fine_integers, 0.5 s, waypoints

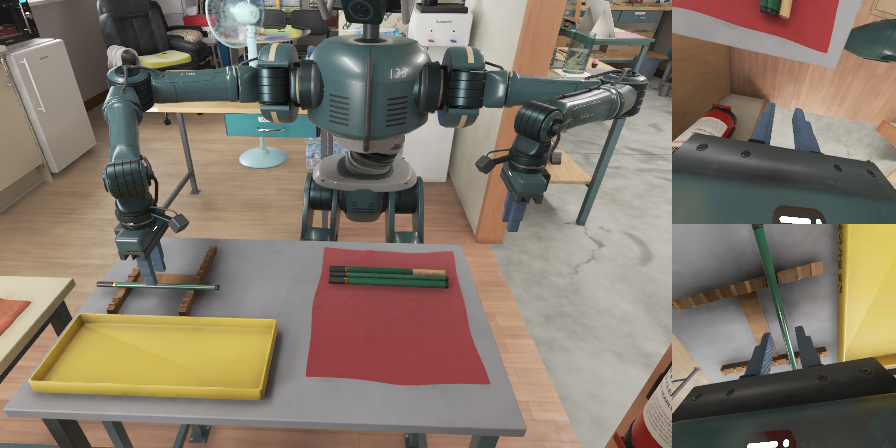R 443 -409 57, -1 -1 -100, 100 3 -1, 32. L 321 298 135, -1 0 -100, -100 0 1, 26. Base. Camera 1064 -5 595, -84 -6 -55, -7 100 0
44325,-40862,5689,-21878,-22541,120,3193,32063,29840,13473,22223,-22140,-138,2563,0,0,0

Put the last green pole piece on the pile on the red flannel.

44329,-40788,2829,-21886,-22545,90,793,32070,29857,13467,22222,-22139,-141,2563,-4,-7,0
